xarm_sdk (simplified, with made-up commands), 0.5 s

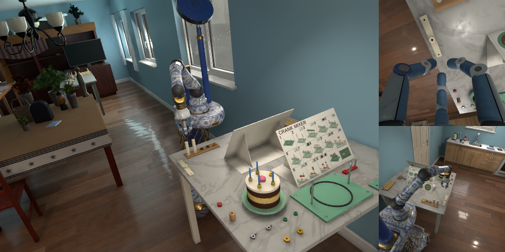R 503 -308 248, 1 0 -100, 76 64 1, 23, tips 0 -19 146, 17 10 147, -17 9 147. Base. Camera 1741 -761 876, -85 33 -41, 42 89 -16
arm.set_servo_cartesian([503.1, -308.0, 248.5, 179.6, 0.2, 130.1])
arm.set_gripper_position(135)
arm.move_thumb(0.0, -19.2, 146.3)
arm.move_index(16.6, 9.8, 146.5)
arm.move_middle(-17.1, 9.4, 146.6)
base.move(0.0, 0.0, 0.0)

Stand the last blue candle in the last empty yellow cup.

arm.set_servo_cartesian([490.4, -211.4, 235.5, 179.6, 0.2, 130.2])
arm.set_gripper_position(133)
arm.move_index(16.0, 9.3, 146.5)
arm.move_middle(-16.3, 8.8, 146.6)
base.move(0.0, -0.1, 0.0)
